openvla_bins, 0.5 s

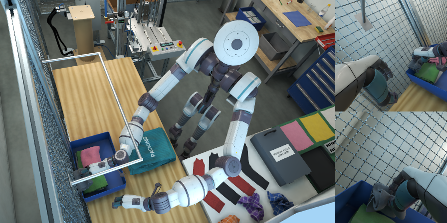R -506 409 1487, -72 55 41, -59 -18 -79, 7, tips 17 43 152, 31 69 154, 6 73 154. L -244 510 1309, -51 47 72, 86 27 44, 51, tips 21 -23 153, 30 -94 154, 6 -93 154. Base. Camera 1669, 19 -54 -82

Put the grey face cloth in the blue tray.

140 132 144 141 154 114 0 128 128 128 128 128 128 128 128 128 128 128 128 128 128 128 109 128 128 128 128 128 128 128 128 128 128 128 128
